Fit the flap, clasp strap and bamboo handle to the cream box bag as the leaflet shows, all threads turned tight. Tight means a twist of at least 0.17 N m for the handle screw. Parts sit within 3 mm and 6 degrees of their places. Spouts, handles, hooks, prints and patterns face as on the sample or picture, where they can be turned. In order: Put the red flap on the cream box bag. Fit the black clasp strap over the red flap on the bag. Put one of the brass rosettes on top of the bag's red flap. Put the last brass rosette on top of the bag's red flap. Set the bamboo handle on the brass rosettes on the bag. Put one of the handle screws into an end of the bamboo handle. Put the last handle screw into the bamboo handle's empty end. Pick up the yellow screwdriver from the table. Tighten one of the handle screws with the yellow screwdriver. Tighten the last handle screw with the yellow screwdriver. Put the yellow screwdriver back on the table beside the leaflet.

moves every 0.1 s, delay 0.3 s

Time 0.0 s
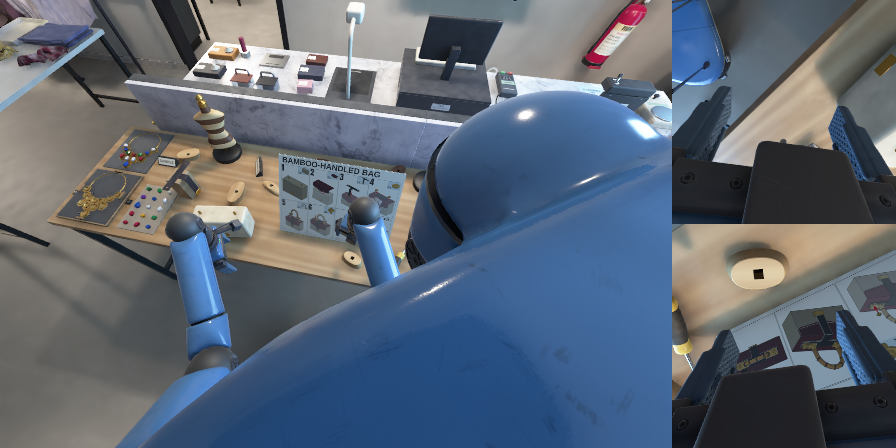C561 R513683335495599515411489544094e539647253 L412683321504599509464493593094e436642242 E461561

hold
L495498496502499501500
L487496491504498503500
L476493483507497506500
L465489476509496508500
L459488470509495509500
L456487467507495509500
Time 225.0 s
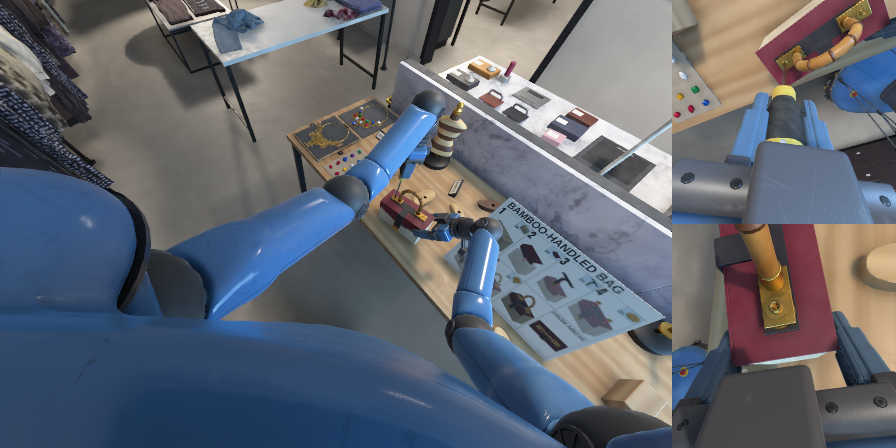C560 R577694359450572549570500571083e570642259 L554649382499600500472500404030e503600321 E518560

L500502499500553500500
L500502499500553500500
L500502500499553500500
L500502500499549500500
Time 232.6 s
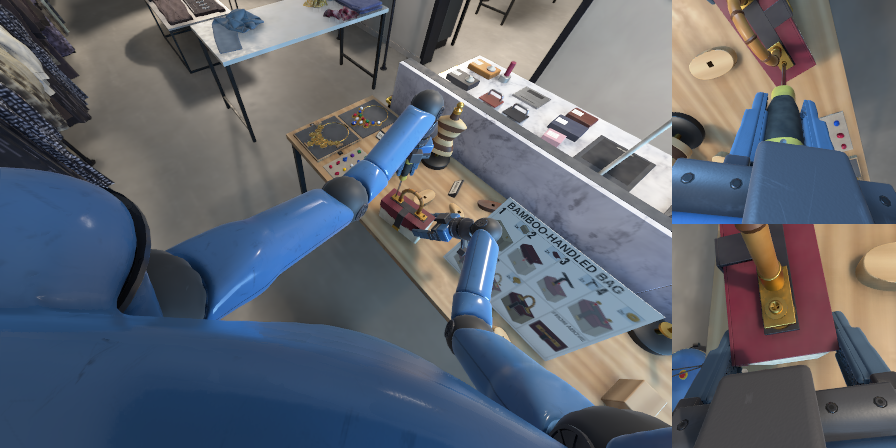C560 R577694359451572549571500570083e570642259 L554649382501600501400501498031e503601321 E518560

L500502499500506501500
L499502499500507500500
L499502500499507500500
L499502500499508500500
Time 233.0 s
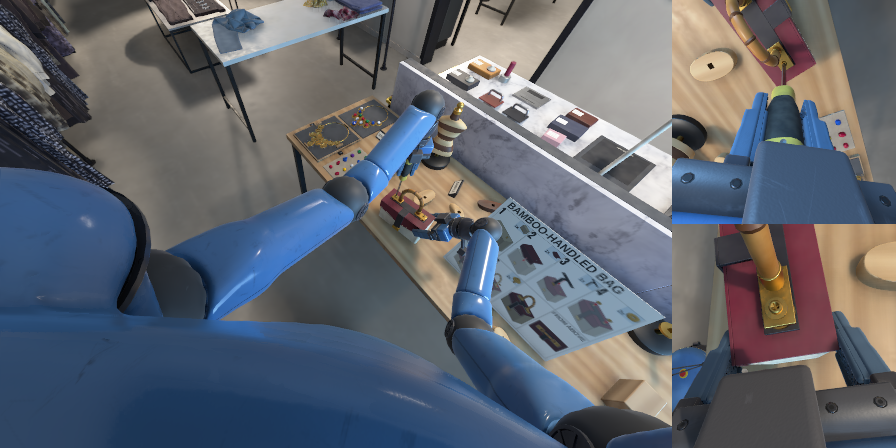C560 R577694359451572549571500570083e570642259 L554649382500600501400500502031e503601321 E518560

L499502499500509500500
R500500500500500500500 L500499500500500500500
hold
hold
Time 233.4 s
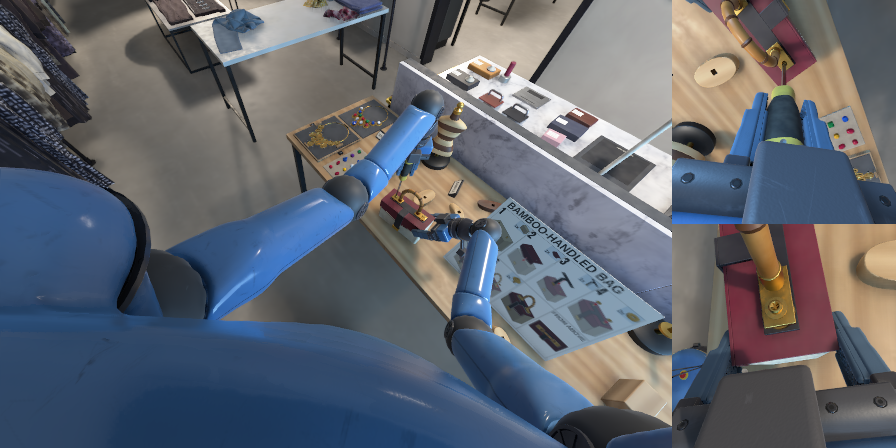C560 R577694359452572550573500569083e570642259 L554649383501600501400501508031e503601321 E518560

hold
hold
L500500499500497500500
L500500499500493500500
L500498501499494500500
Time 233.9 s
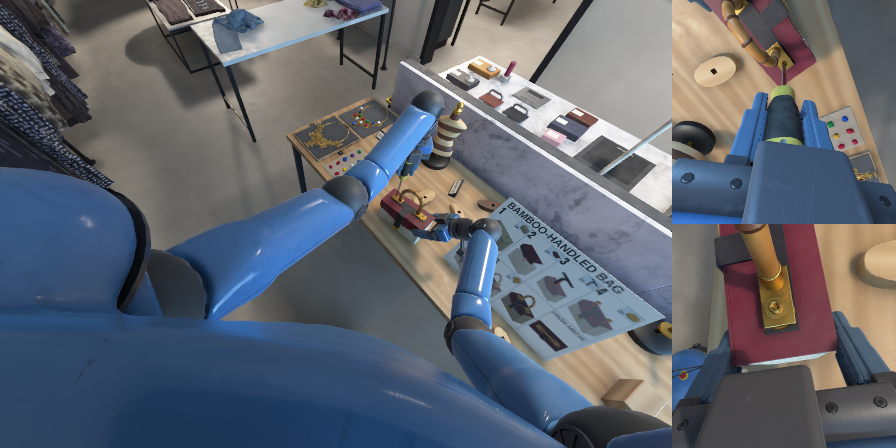C560 R577694359452572550572500569083e570642259 L554649383501600501400501507031e503601321 E518560

L499495501499495500500
L500491498500489501500
L499489496500480501500
L496492494500465500500
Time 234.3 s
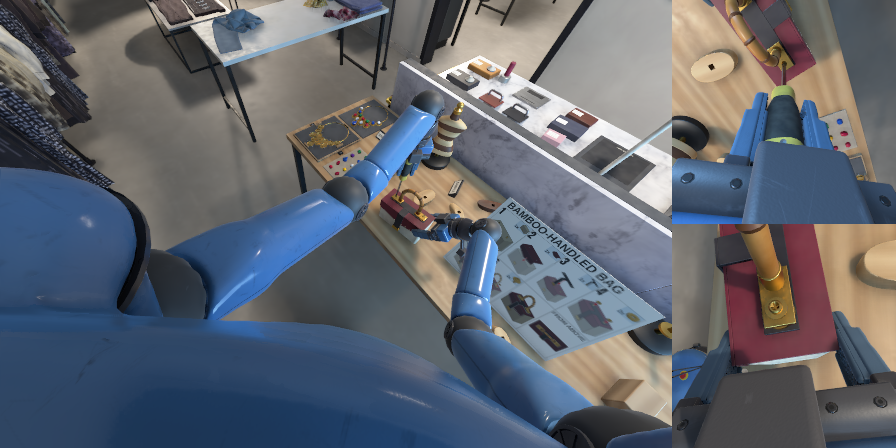C560 R577694359452572550572500569083e570642259 L554649383501600501400501500031e503600321 E518560

L494496493499452500500
L497499490499446500500
L502499489500445501500
L503500487500445501500
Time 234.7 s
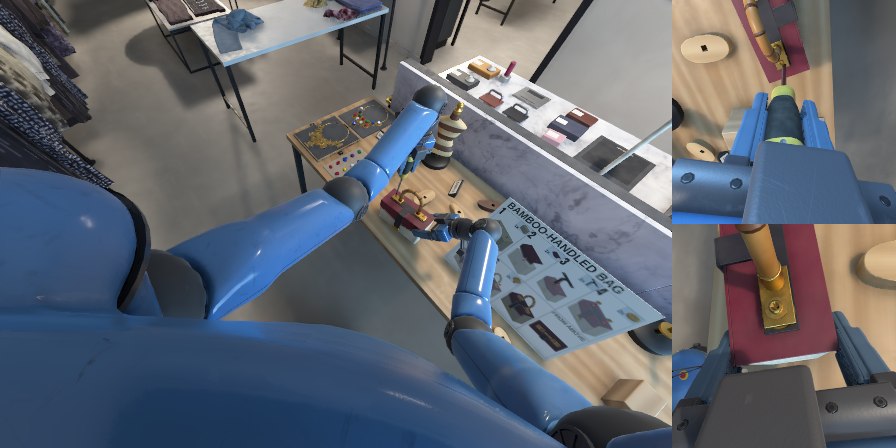C560 R577694359451572550572500569083e570642259 L552645380500600500413500451031e502603320 E518560

L504500487500445500500
L507500487500445500500
L509499487500445500500
L510499487500446500500
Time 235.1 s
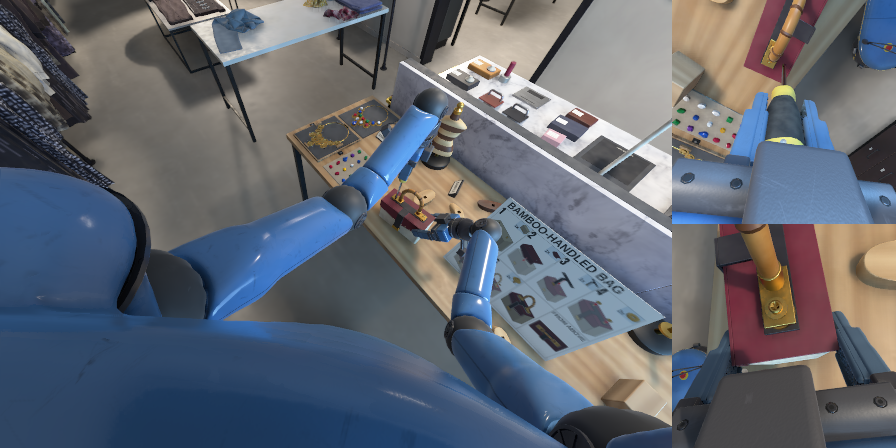C560 R577694359451572550572500569083e570642259 L553645375500600500478500402031e502607317 E518560

L511500486500446500500
L511500487500445500500
L511499488500445500500
L512499487500445500500
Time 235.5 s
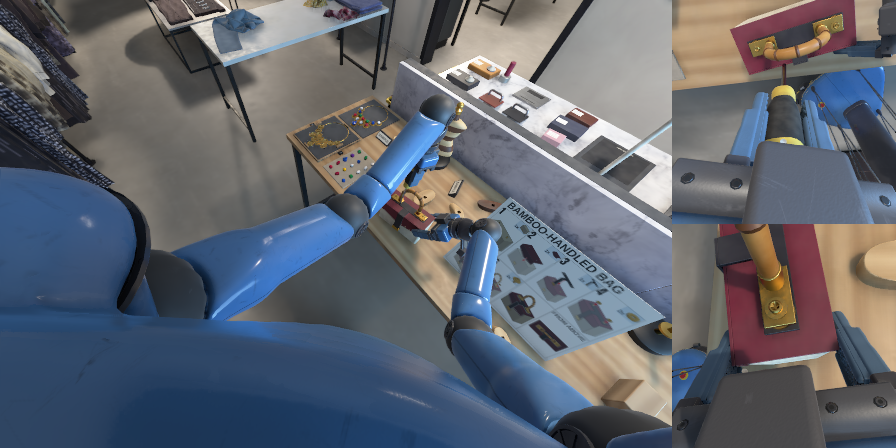C560 R577694359451572550572500569083e570642259 L557645370500600500548500412031e504608314 E518560

L513499488500445500500
L513499488500445500500
L513499489500445500500
L512500491500445500500
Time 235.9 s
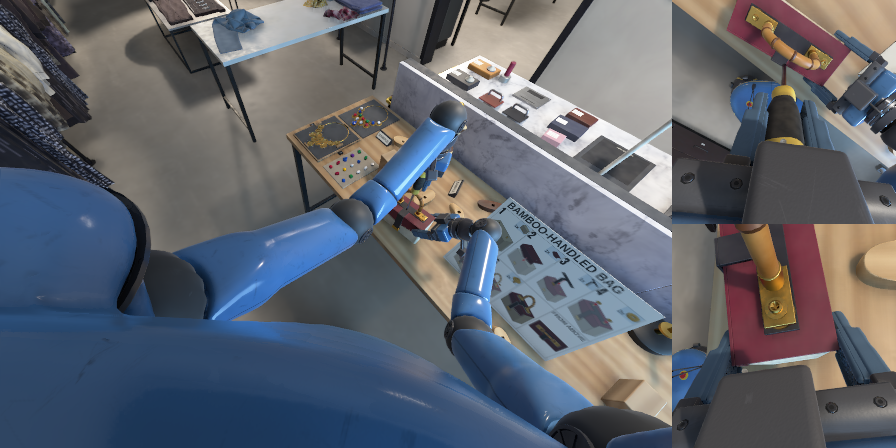C560 R577694359451572550572500569083e570642259 L563645364500600500599500487031e507608311 E518560

L513500493500445500500
L514500494501445500500
L513500496501445500500
L512500501500445500500
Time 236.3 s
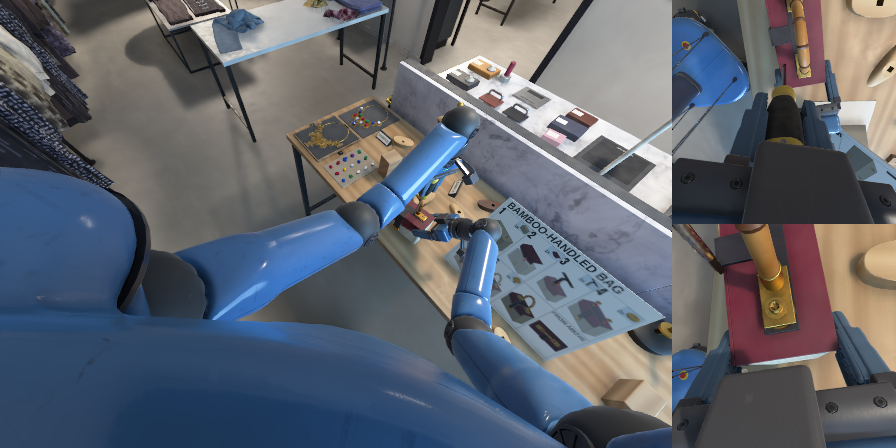C560 R577694359451572550572500569083e570642259 L568646360500600499583501556031e510607310 E518560

L512499504500447500500
L509500505500454500500
L507500504501464500500
L504499502501480500500
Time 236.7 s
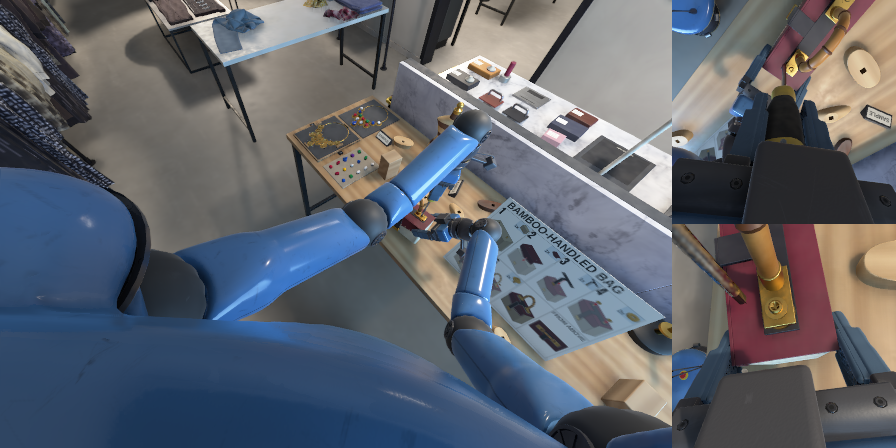C560 R577694359451572550572500569083e570642259 L573646359499600499514501599031e513601310 E518560

L501499501500493500500
hold
hold
L500500500
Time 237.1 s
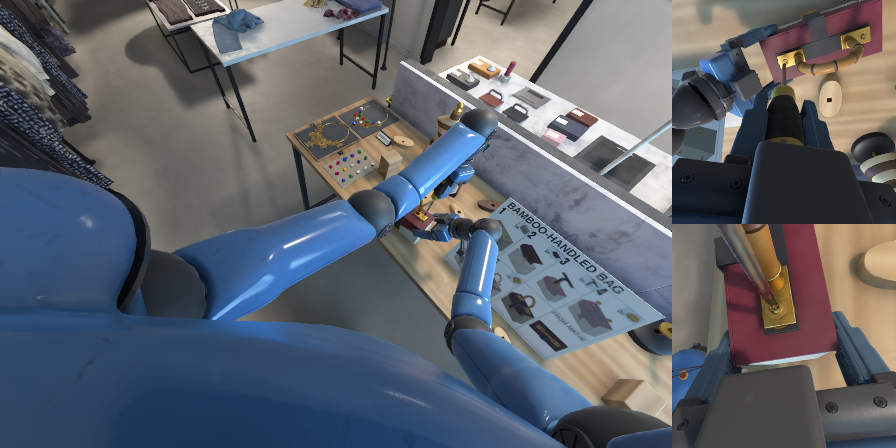C560 R577694359451572550572500569083e570642259 L576646360499600500471500596031e515598311 E518560

L500502500
L500504500
L500505500
L500504500
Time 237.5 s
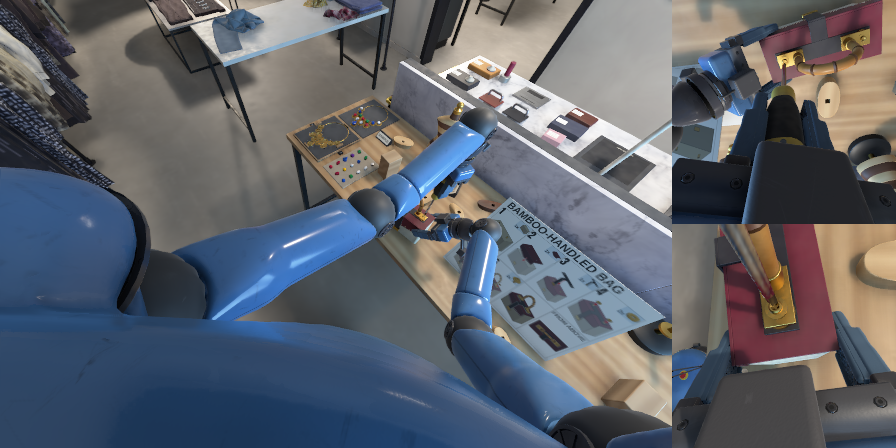C560 R577694359451572550572500569083e570642259 L576646361500600500471500596031e515598311 E518560

L500504500
hold
hold
hold
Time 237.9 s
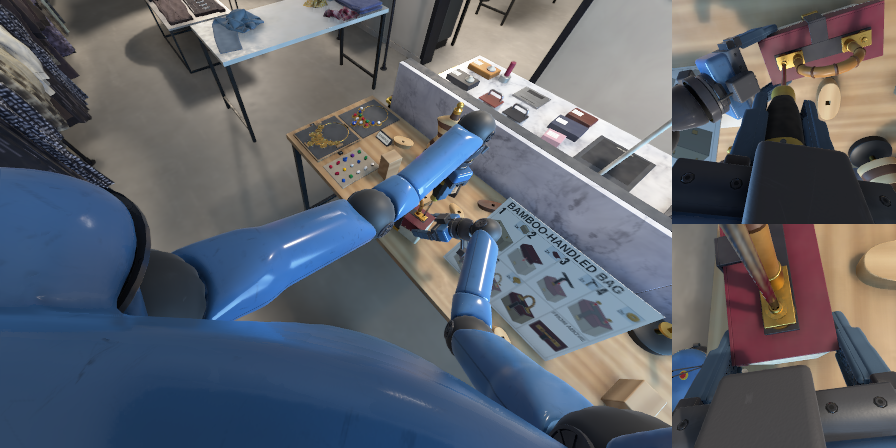C560 R577694359451572550572500569083e570642259 L576648361499600500471500596031e515598311 E518560

L499503500500523499500
L499503500500546499500
L500503499500554500500
L500503500500555500500
